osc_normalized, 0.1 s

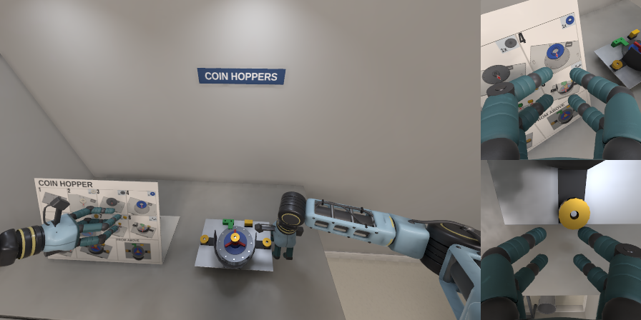R 385 -171 67, 0 1 -100, 99 -16 0, 34, tips 19 -24 131, 19 27 132, -19 23 131, -19 -24 132. L 441 330 229, 63 -53 -57, -64 -76 0, 18, tips 18 17 130, 19 -17 131, -19 -17 131, -19 17 131. Base. Camera 138 -9 664, 77 -8 -63, -11 -99 0

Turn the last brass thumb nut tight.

[0.014, 0.021, 0.003, 0.000, 0.000, 0.000, 0.46, 0.000, 0.000, 0.000, 0.000, 0.013, 0.002, 0.000, 0.000, 0.000, 0.000, 0.000, 0.000, 0.002, 0.001, -0.001, 0.000, 0.000, 0.000, 0.67, 0.000, 0.000, 0.000, 0.000, 0.000, 0.000, 0.000, 0.000, 0.000, 0.000, 0.000, 0.000, 0.000, 0.000, 0.000]
